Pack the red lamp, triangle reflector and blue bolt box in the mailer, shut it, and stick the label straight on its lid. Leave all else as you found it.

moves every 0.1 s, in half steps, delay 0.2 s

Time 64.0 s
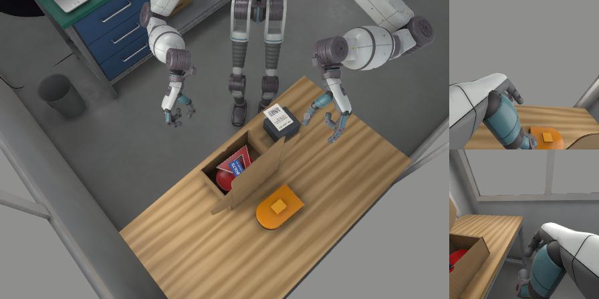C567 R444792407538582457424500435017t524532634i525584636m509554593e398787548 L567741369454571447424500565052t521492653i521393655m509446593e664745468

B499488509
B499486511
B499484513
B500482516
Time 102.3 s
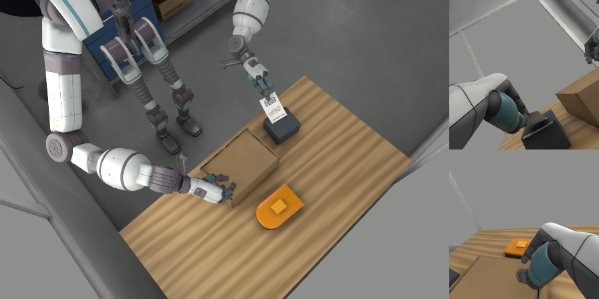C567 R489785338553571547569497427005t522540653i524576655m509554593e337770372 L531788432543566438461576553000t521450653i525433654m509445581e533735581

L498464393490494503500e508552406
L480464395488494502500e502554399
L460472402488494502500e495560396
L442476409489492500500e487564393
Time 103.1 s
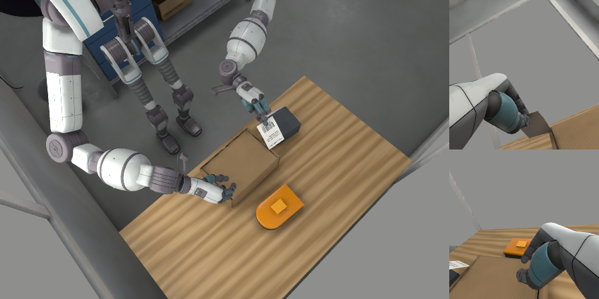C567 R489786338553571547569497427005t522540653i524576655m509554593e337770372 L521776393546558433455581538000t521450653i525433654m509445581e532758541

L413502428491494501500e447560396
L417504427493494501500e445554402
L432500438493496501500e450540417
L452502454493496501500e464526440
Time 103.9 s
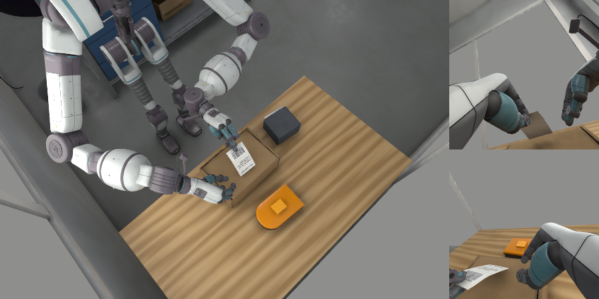C567 R489786338553571547569497427005t522540653i524576655m509554593e337770372 L494776369550552431451583526000t521450653i525433654m509445581e517774511

hold
hold
hold
L501500498
hold
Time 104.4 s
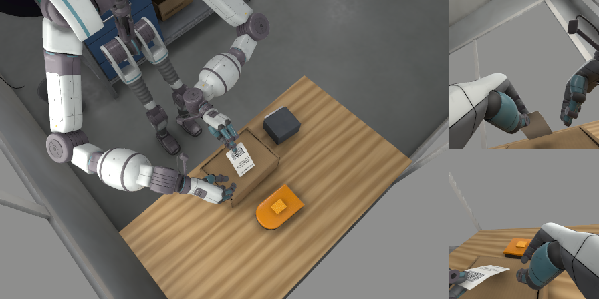C567 R489785338553571547569497427005t522540653i524576655m509554593e337770372 L494775369550552430451583527000t521450653i525433654m509445581e517774511

hold
hold
R504498506 L500504500500498500500
R506498511 L500510500501496498500
R512498518 L497518501503494499500
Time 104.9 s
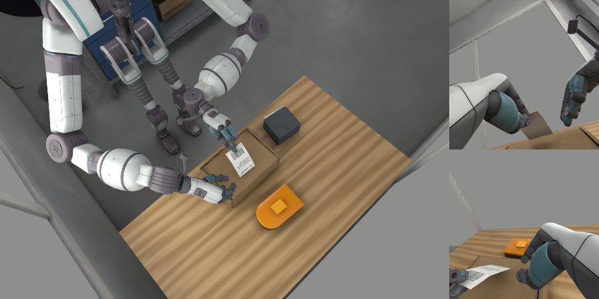C567 R489785338553571547569497427005t522540653i524576655m509554593e337770372 L494776369550552430451583526000t521450653i525433654m509445581e517774511

R514498523 L497526503503492499500
R521498528 L493534506503494499500
R523498533 L493540508501496498500t501496499e487512501
R528500537 L493538508
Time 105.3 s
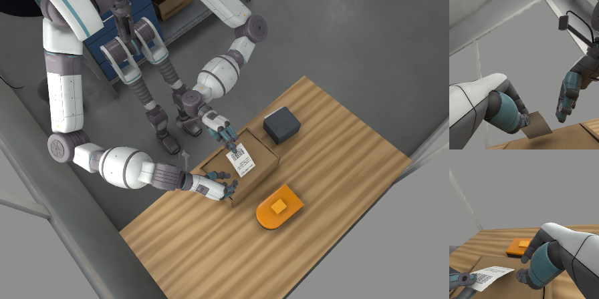C567 R492785342553571547569497427005t522540653i524576655m509554593e339771373 L494780369554552434451583525000t521450653i525433654m509445581e513777510

R531504541e519510508 L493534508
R530510538 L492532510
R528510533 L493526508
R524510527 L494520504
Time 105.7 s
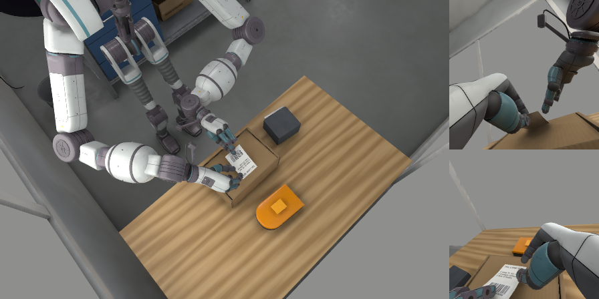C567 R497786350553571547568497427005t522540653i524576655m509554593e343774374 L493787371555552434451584525000t521450653i525433654m509445581e511779511

R521510524 L497510501
R517508518 L499504502
R510508513
R504504506
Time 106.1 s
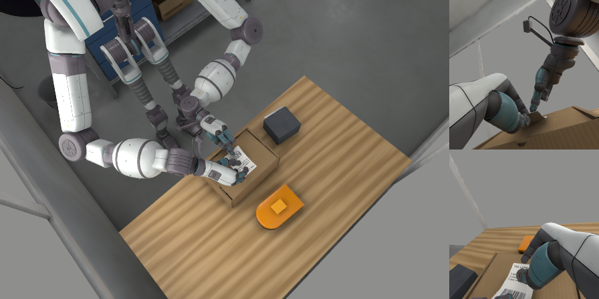C567 R502787355553571547569497427005t522540653i524576655m509554593e346776377 L492790372555552434451584525000t521450653i525433654m509445581e510780512

hold
hold
R502510501 Lt501497499i500502500
R504518502 L500498500t501499500i500501500
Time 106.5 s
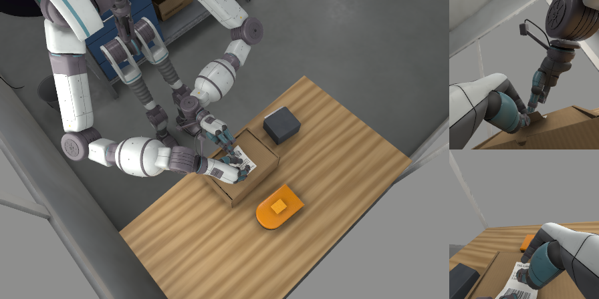C567 R503788357553571547569497427005t522540653i524576655m509554593e347777377 L492791372555552434451583525000t521450653i525433654m509445581e510780512

R504524502 L500496500t500501500i500500499
R501520498 L500492500i500499500
R498520499 L500492500t500501500i500499500
R500518500t499500500 L500492500t500501500i500498500
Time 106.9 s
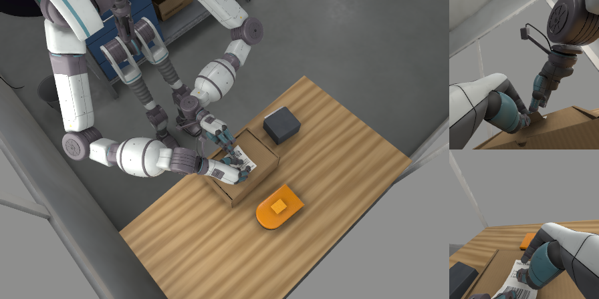C567 R503792357553571547569497427005t522540653i524576655m509554593e347778378 L492790372555552434451583525000t521451653i525433654m509445581e510780512

R500514500 L500494500t500502500i500497500
R500514500 L500494500t500507499i499493500m500500502
R499514502t495500501 Lt501508499m500502505
R501514503 L500496500t501507499i499495501m500503506
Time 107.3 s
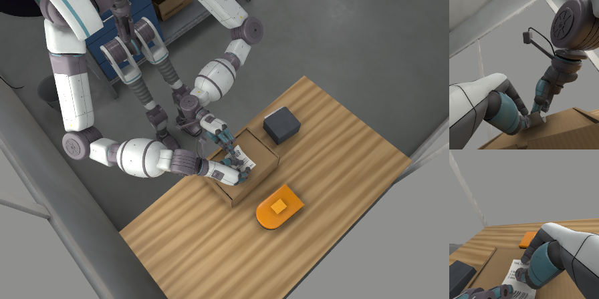C567 R503794356553571547569497427005t525540653i524576655m509554593e347778379 L492789372555552434451583525000t520456654i525429654m509445582e511780512

Rt493499500 Lt502504500m500503505
Rt492498500 Lm500500503
Lm500500503
Rt491498500 Lt503498500
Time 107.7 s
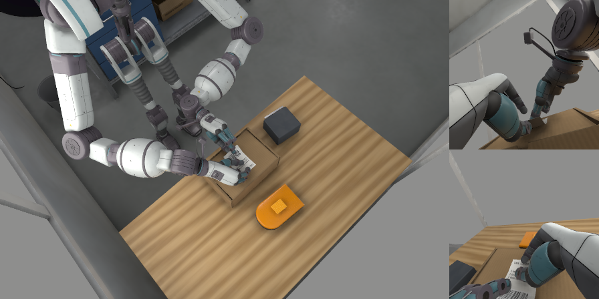C567 R503794357553570547569497427004t525541653i524576655m509554593e347778379 L492789372555552434451584525008t520464653i524424655m509448588e511780512

Rt491498499 L498498499t503496499m500499503
Rt490497499i500500499 L494498504t503495499
Rt490497499 L487496510t502495499e504498502
Rt489497500 L482496518t502495499m499499502
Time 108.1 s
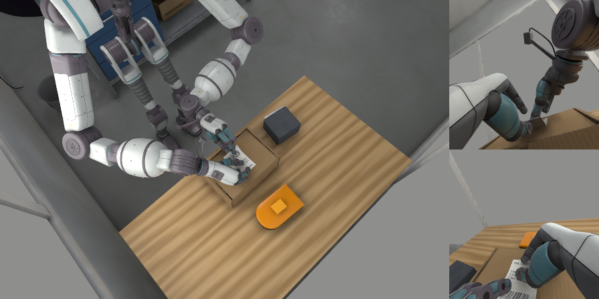C567 R503794357553570547568497427004t525541653i524576655m509554593e347778379 L492788373555552434451584525008t522464653i524424655m509447591e511780513

Rt492498500 L479494526502500501500t501495499
Rt497504499i501496499m500500498 L489494528507500505500t501495500
Rt498506498i500496499m500500496 L504492523511500511500
L522492515517500516500t500497500
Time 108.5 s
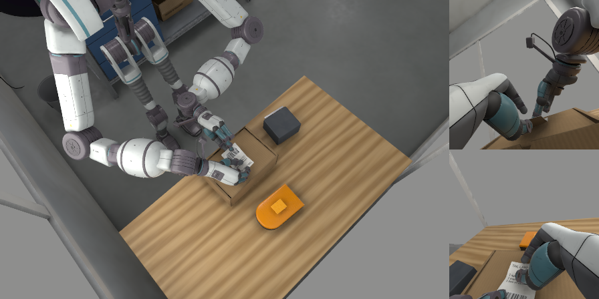C567 R503794357553570548569498427009t524536654i524575654m509554593e347778379 L489788377554553435450583526006t523461653i524424655m508446593e511780515

Ri500499500m500500497 L542498504519500516500t499501500e528476511
Rm500500498 L546502488515500515500t498502500e525476502
L541508478510500508500e517482494
L529514477
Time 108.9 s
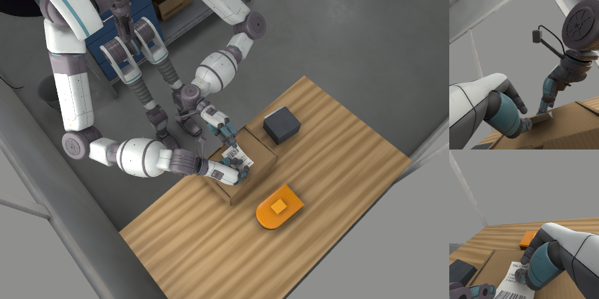C567 R503794357553571547569498427004t525539653i524572653m509554588e346778379 L494787378548565441442574535004t522459653i524424655m508446593e515776517

Rm500500499 L518516482t500501500
L508516490
L504512495
hold
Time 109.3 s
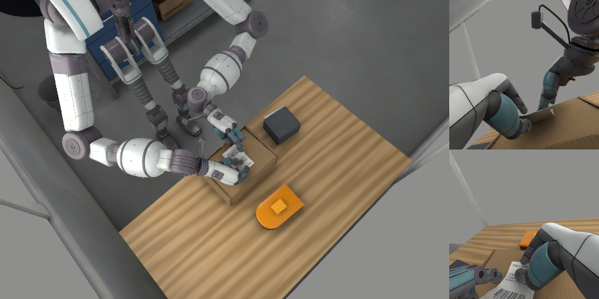C567 R503794357553571547569498427004t525539653i525572653m509555587e347778379 L498790375547567443441572536005t521460653i524424655m508446593e516776516

hold
hold
hold
hold
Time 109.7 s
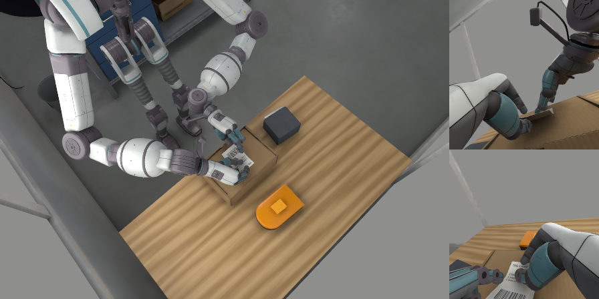C567 R503794357553571547569498427004t525539653i525572653m509555587e346778379 L499791375547567443441572536005t521460653i524424655m508446593e516776516

L503504497
hold
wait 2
L499502502
L495500507
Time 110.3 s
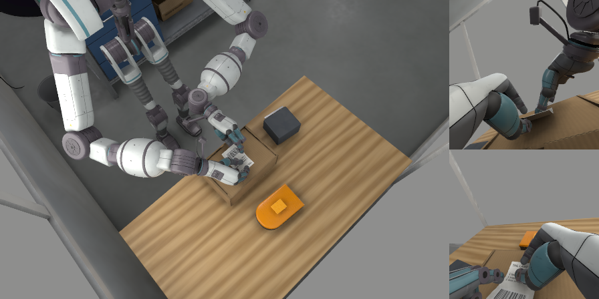C567 R503794357553571547569498427004t525539653i525572653m509555587e346778379 L499791375547567443441572536005t521460653i524424655m508446593e515776516

L488500514
L482500518e499502508
L480500522e498502510
L480498522e498504510
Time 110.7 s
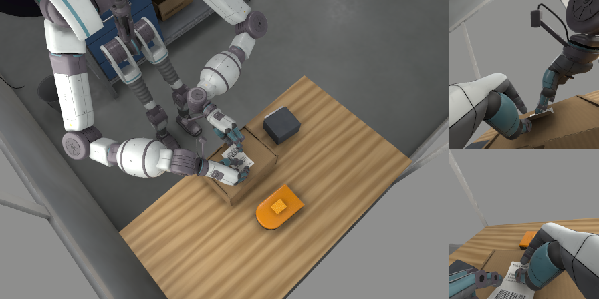C567 R503794357553571547569498427004t525539653i525571653m509555587e346778379 L497791377547567443441572536005t521460653i524424655m508446593e515777517

L478500523e495508511
Rm500500499 L478500521e495508511
L485500515e497504507
L492502510
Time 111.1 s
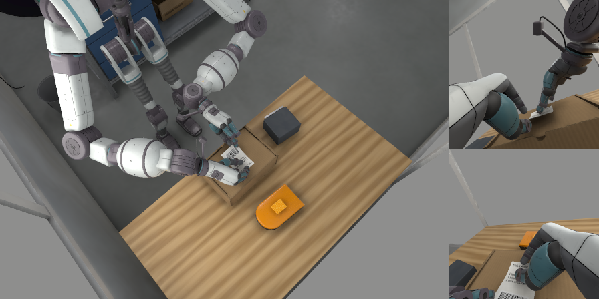C567 R503794357553571547569498427004t525539653i525572653m509555587e346778379 L492790382547567443441572536005t521460653i524424655m508446593e514778520

hold
L500502500
hold
hold
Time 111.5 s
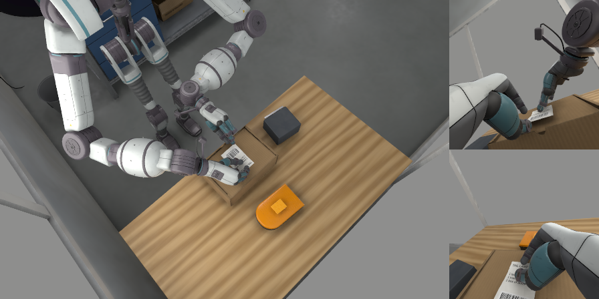C567 R503794357553571547569498427004t525539653i525572653m509555586e346778379 L490790384547567443441572536005t521460653i524424655m508446593e514778520

L503494499
L503488497
L509482493
L513484488
L521490480
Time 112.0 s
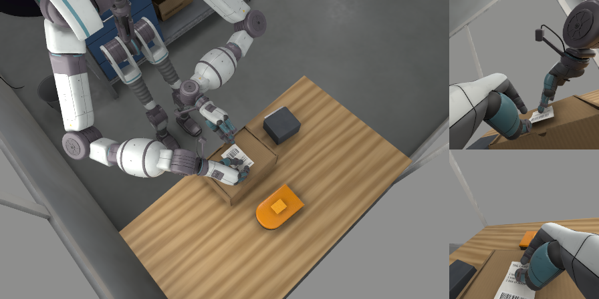C567 R503794357553571547569498427004t525539653i525572653m509555586e346778379 L490788384547567443441572536005t521460653i524424655m508446593e515778520

L524500473e508490486
L523508475
L516514481
L511520489
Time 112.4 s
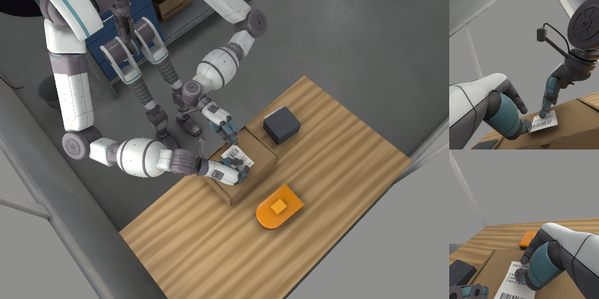C567 R503794357553571547569497427004t525539653i525572653m509555586e346778379 L494787380547567443441572536005t521460653i524424655m508446593e516776518

L504520495
L501516498
L501512498
L503508499
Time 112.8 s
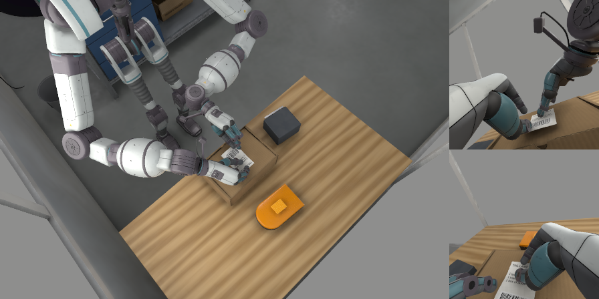C567 R503794357553571547569498427004t525539653i525571653m509555586e346778379 L496790378547567443441572536005t521460653i524424655m508446593e515777518

hold
hold
hold
L505498493
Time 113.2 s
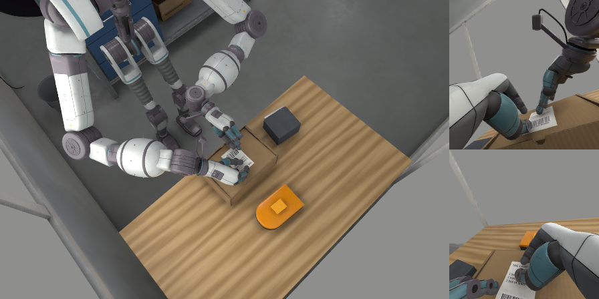C567 R503794357553571547569498427004t525539653i525571653m509555586e346778379 L496791378547567443441572536005t521460653i524424655m508446593e515777518

L512496487
L520494478e508488486
L524496473e509486482
L527498472
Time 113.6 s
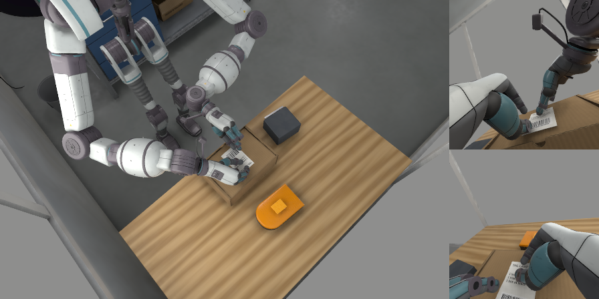C567 R503794357553571547569497427004t525539653i525571653m509555586e347778379 L497791377547567443441572536005t521460653i524424655m508446593e515776517

L523508475
L516508483
L510510491
hold
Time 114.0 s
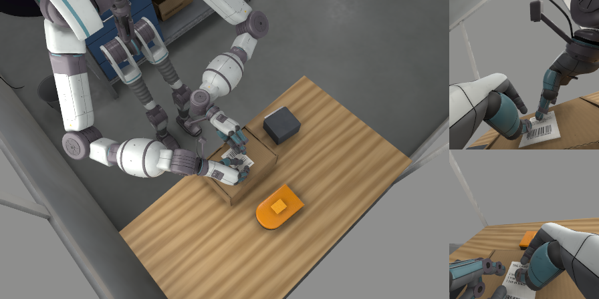C567 R503794357553571547569498427004t525539653i525571653m509555586e346778379 L502791372547567443441572536005t521460653i524424655m508446593e516775514

hold
L501504498
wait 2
Lt499502501
hold
L502506496
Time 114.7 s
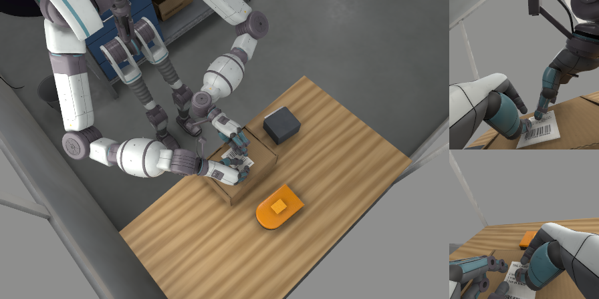C567 R503794357553571547569498427004t525539653i525571653m509555586e346778379 L503791372547567443441572536004t522459653i524424655m508446593e516775514

R503512497 L501510498
L497510503
L492510510t500504501
L487510516t499506501
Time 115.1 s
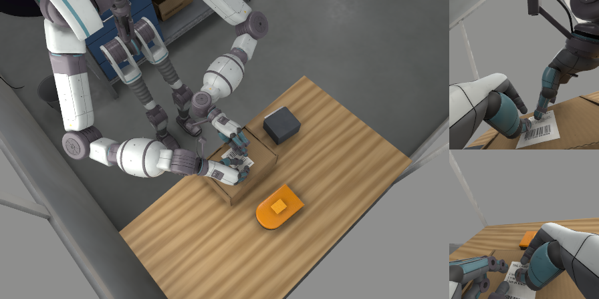C567 R503794357553571547569497427004t526539653i525571653m509555586e347778379 L502792372547567443441572536002t522457653i524424655m508446593e516775515

L484510519t499507501
L481510520t499508501
L481508520t498509502
L484510517t498510502
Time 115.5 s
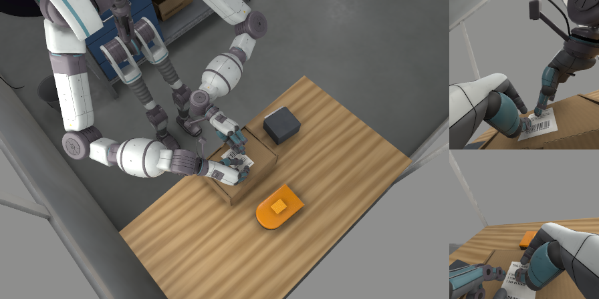C567 R503794357553570548569498427004t526539653i525571653m509555586e347778379 L499792375547567442441572536001t522456652i524424655m508446593e514777517

R504512500 L491510511t498511502
R510512506 L498512506t498512502
R520512515
R530514523t497505499 Lt497514503
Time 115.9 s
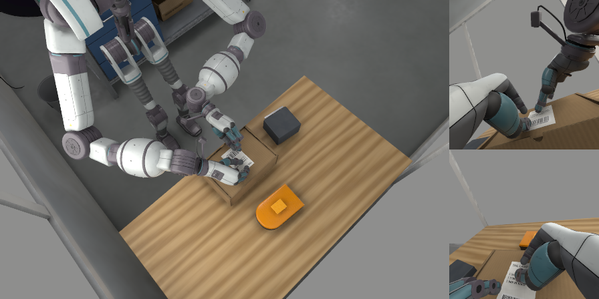C567 R503794357553571547569498427004t525539653i525571653m509555586e347778379 L496793378547567442441573536000t522456652i524424655m508446593e514778519

R530512521 L503510499t497516503
R517512511 L503512499t497517503
R501514498 Lt498518503
R485514483500502500500 Lt499519503
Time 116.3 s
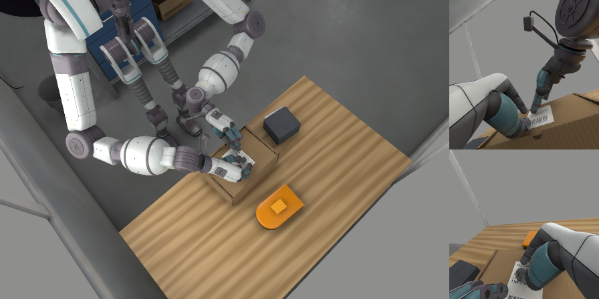C567 R506794360553571547569498427002t524541652i525571653m509555586e350780380 L496793378547567442441573536000t521455652i524424655m508446593e514778519

R505502498500500500500 L502502496500500500500t499520504
R509500504 Lt499521504
Lt499521503
Rt499502500i500499500
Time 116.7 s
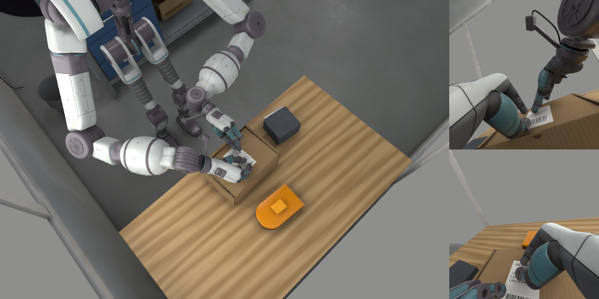C567 R507794360553570548569498428000t524543652i525571653m509555586e350780380 L496792378547566442441573535003t521458653i524424655m508446593e514778519

R501504498t498504500i500498500m500500499
R492508488t498505499i500497499m500500498 L498510499
R470516468500502500500t497496501i499506501m500498505 L496508498504500502500t500518503
R452518453t496494502i499507502 L496510500
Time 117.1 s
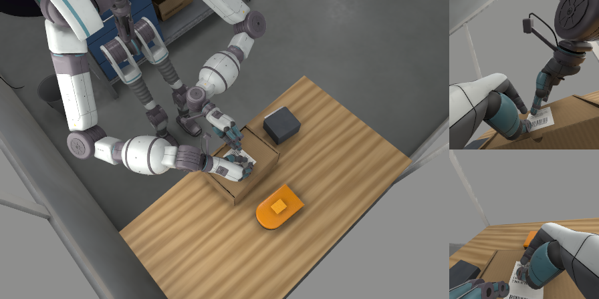C567 R507794360552571548569498428000t524544652i525570653m509555586e350780380 L497792378548566442441573535005t521460653i524424655m508446593e514778519

R456514458t494491502 L496510498503500503500
R473514472t493492501i499506502m500501503 L495512496
R488516487t492494500i498505501 L491512490
Ri498506501m500502502 L485512485
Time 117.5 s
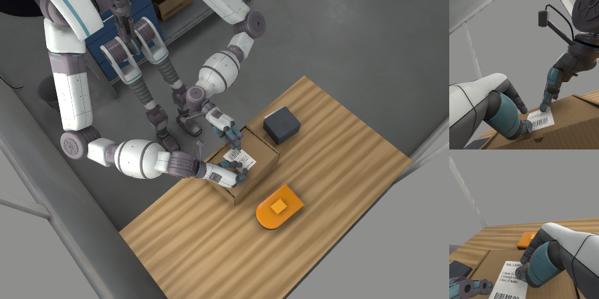C567 R500794353554570547568497427001t526542653i525574654m509553591e344777378 L496792378547567443441572536006t521461653i524424655m508446593e513778519

R496514494t491494501 L477512478t501516503
R496514494t490494501i498506502 L473512472
Ri498506502 L472512469
R498514495t489493501i498506502 L473512470t502516502
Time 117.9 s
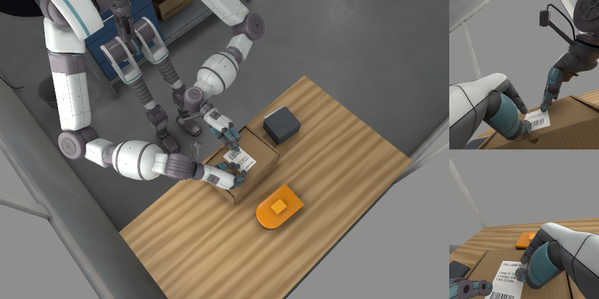C567 R499794353554570547568497427003t525541653i524575654m509554593e343777378 L493791376547567443440572536006t520461653i524424655m508446593e511780515

R498514495i498507501 L473512470t502516502
Rt489493501 L478512474
R498514495t489493500 L486510481t503515502
Rt488493500i499504500
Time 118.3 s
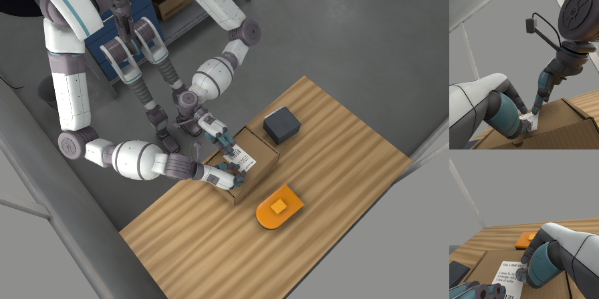C567 R499794353554570547568497427005t524541653i523577655m509555593e343777378 L488791371547568443440572536006t520461654i524424655m508446593e507782509

R497514497i499503500
Rt487493500i499502500 Lt503514502
L498512495
Ri499500500 Lt503513502
R497512497t487488500i499503500 L498510495t503516502i500497500
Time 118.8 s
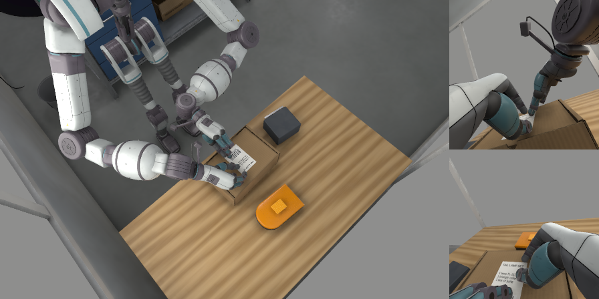C567 R499794353554570547568497427006t523540653i523580655m509555593e343777378 L487792370547568443440572536006t521462653i524424655m508446593e506783509

R497506497t486483499i498507500 L498504495t503520501i499493500
R493498495t486478499i498511500 L499494497t503525501i499490500
R487486495t488474498i499510499 L503484503t501528500i498489500
R476472495t491472498i499509499 L508474516t500529499i499489500e519488512
R461458490t496477497i499508499 L513460536t498528497i498489499e529482525
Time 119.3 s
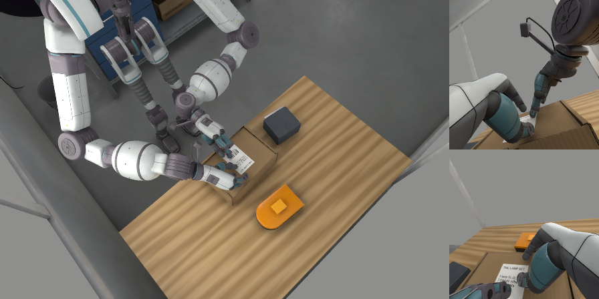C567 R499792352553570547568498427022t517529653i522588655m509555593e343777378 L487790370546568443440571536019t524471654i523417655m508446593e506783508

R443448485t508498501i500507500 L520450558i499490499e535478542
R425446482t511508502i500504500 L525446575t497498500e538478561
R413446480t510513502 L530448586t500486501i500497500e541476573
R407448479t505508501 L532448591t499484502e542472578
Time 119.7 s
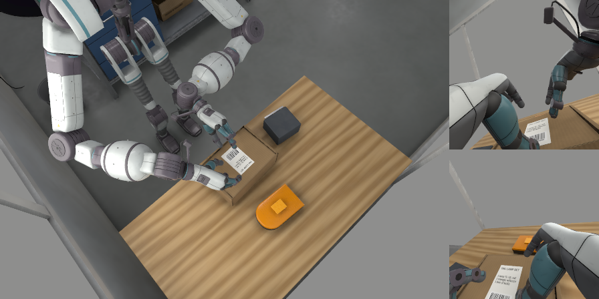C567 R488782349553571547568497427046t516510652i522598654m509555593e333771374 L490780380546568443440571536055t523499652i521403654m508446593e513778516

R410450478 L530450586t500489500e539470574
R420454480 L527454576t499495500e533470567
R436466482 L522466563e525474556
R457476489 L517476544
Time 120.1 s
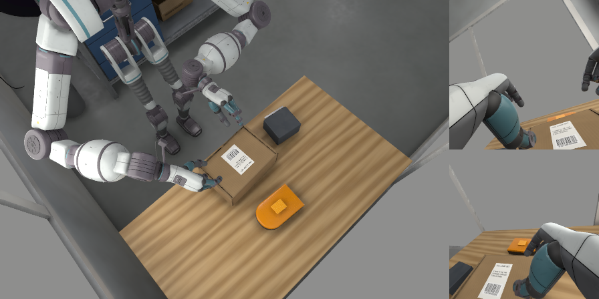C567 R470771344553571546568497427038t521518653i521598654m509555593e316761372 L496769398546568443440571537039t522483653i521402654m508446593e521772532

R473488491 L511488526
L504496510
hold
hold
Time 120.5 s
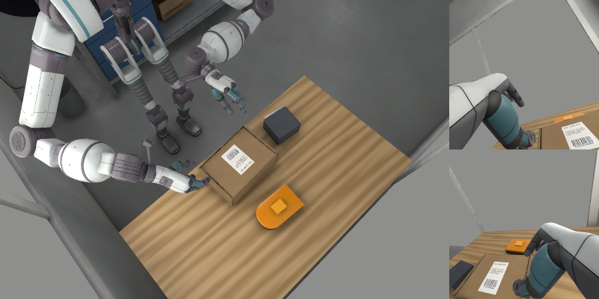C567 R463767342553571547568497427038t521518653i521598654m509555593e310757372 L498765404546568443440571536039t521483653i522402654m508446593e523770537

hold
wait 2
R498504499 L499502502
hold
hold
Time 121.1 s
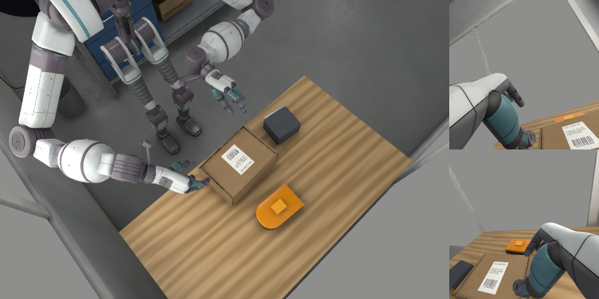C567 R463768342553571547568498427038t521518653i521598654m509555593e310757372 L498765404546568443440572536039t521483653i522402654m508446593e523770538

hold
hold
hold
hold
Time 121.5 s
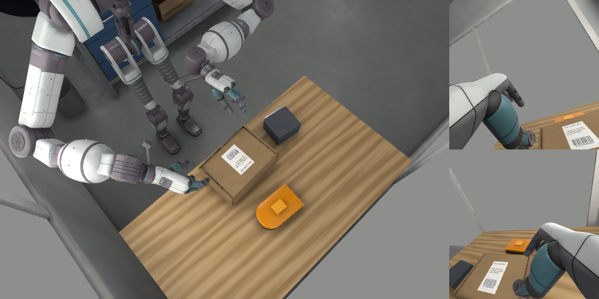C567 R463768342553571547568498427038t521518653i521598654m509555593e310757372 L498765404546568443440572536039t521483653i522402654m508446593e523770538

hold
hold
hold
hold
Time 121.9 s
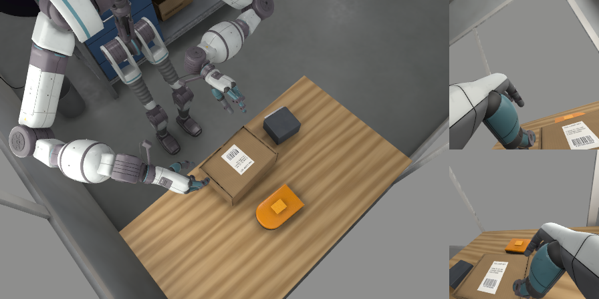C567 R463768342553571547568498427038t521518653i521598654m509555593e310757372 L498765404546568443440571536039t521483653i522402654m508446593e523770538

hold
hold
hold
hold
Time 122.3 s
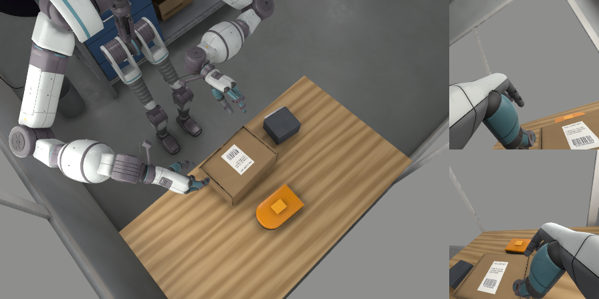C567 R463768342553571547568498427038t521518653i521598654m509555593e310757372 L498765404546568443440571536039t521483653i522402654m508446593e523770538

done
